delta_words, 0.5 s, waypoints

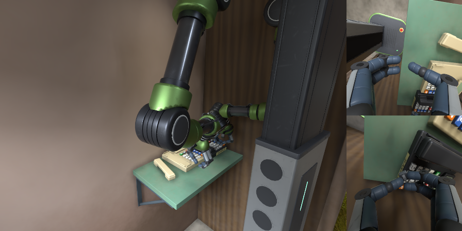R 300 508 1028, -6 96 27, -94 -14 31, 2, tips 0 -10 129, 12 13 132, -12 6 129. L 115 465 722, 1 100 0, -71 0 71, 14, tips 0 16 130, 12 -15 131, -12 -14 130. Base. Camera 1392, 0 30 95, 100 0 0

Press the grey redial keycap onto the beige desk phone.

R left 98 up 1 away 5 tipaway 1 ccw 67 tipright 5 close 2t500504498i500494497m500500500 L right 0 open 1t500500501i500500500m500500500 B500500500
